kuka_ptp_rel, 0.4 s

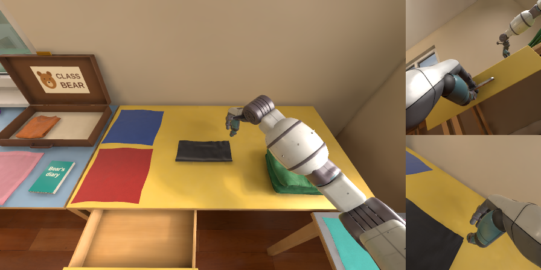R joints 58 32 -38 99 31 -71 33, 784 -138 817, -1 10 -99, 99 14 0, 26, tips 21 34 154, 30 81 154, 6 82 155. L joints -24 43 -35 105 -129 -73 145, 206 248 666, 88 -6 -46, -46 2 -89, 0, tips 20 -55 151, 30 -66 154, 6 -61 153. Torso joints 465. Base. Head 0 48. Camera 204 0 1423, 67 0 -74, 0 -100 0

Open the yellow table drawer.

R: PTP_REL {A1 -0.05, A2 0.09, A3 0.06, A4 0.04, A5 0.09, A6 0.07, A7 -0.03}
L: PTP_REL {A1 -0.47, A2 0.00, A3 -0.23, A4 -0.10, A5 -0.35, A6 -0.61, A7 -0.07}
L: GRIP(0.5)
L: SET_thumb({thumb_x 1.0, thumb_y -0.6, thumb_z -0.4})
L: SET_index({index_x -0.5, index_y 1.9, index_z -0.7})
